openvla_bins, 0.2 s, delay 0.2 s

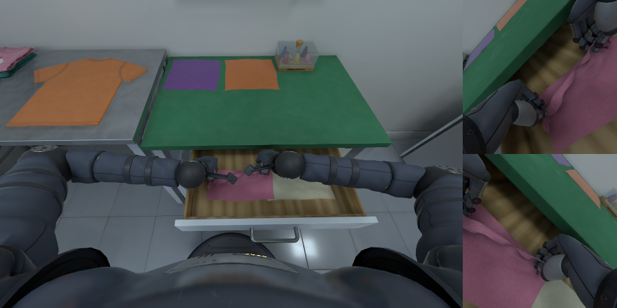R 118 67 663, 0 61 79, -18 -78 60, 0, tips 19 45 121, 22 59 124, 5 49 126, -13 48 122, -28 50 109. L -71 89 650, 0 61 80, -15 79 -60, 0, tips 17 -40 124, 22 -51 126, 5 -45 124, -12 -47 122, -27 -49 110. Base. Head 0 57. Camera 1266, 0 -54 -84

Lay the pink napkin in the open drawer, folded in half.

128 128 128 128 128 128 0 128 128 128 128 128 128 128 128 128 128 128 128 128 128 128 128 129 129 128 128 128 1 128 128 128 128 128 128 128 128 128 128 128 128 128 128 128 128 128 128 128 128
